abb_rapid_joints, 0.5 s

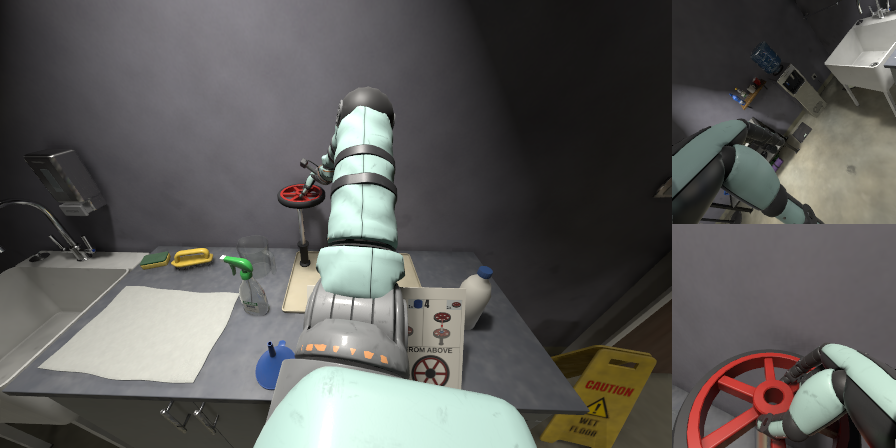R joints -5 130 -68 81 -110 -23 -38, 247 -790 351, 60 10 -79, 17 -99 0, 23, tips 13 15 105, 12 62 105, 6 38 53. L joints 10 129 21 81 155 -103 41, 351 435 658, 0 0 -100, -100 0 0, 81, tips 13 10 103, 18 -89 104, 3 -90 105. Torso joints 447. Base. Head -80 33. Camera 7 -89 699, 14 -82 -55, -99 -17 0
T_ROB_R: MoveAbsJ [-4.9,130.0,-67.7,80.6,-110.0,-23.2,-38.0], vmax, fine, tool0;
T_ROB_R: g_MoveTo 23.1;
T_ROB_R: Set_thumb [12.9,14.5,104.5];
T_ROB_R: Set_index [12.5,62.5,105.4];
T_ROB_R: Set_middle [5.5,38.0,52.7];
T_ROB_L: MoveAbsJ [10.5,128.5,21.1,81.3,155.5,-102.6,40.6], vmax, fine, tool0;
T_ROB_L: g_MoveTo 80.6;
T_ROB_L: Set_thumb [12.7,10.3,103.3];
T_ROB_L: Set_index [17.8,-89.0,104.3];
T_ROB_L: Set_middle [3.5,-89.5,105.2];
Set_torso [447.1];
Set_base [0.0,0.0,0.0];
Set_head [-80.2,33.4];

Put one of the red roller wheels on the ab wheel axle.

T_ROB_R: MoveAbsJ [-5.6,129.0,-64.6,80.5,-110.8,-19.8,-39.0], vmax, fine, tool0;
T_ROB_R: g_MoveTo 8.4;
T_ROB_R: Set_thumb [15.4,38.4,98.5];
T_ROB_R: Set_index [16.1,38.9,98.5];
T_ROB_R: Set_middle [5.5,37.5,52.8];
T_ROB_L: MoveAbsJ [10.4,128.5,21.1,81.3,155.5,-102.6,40.5], vmax, fine, tool0;
Set_base [0.0,0.2,0.0];
Set_head [-80.1,33.4];
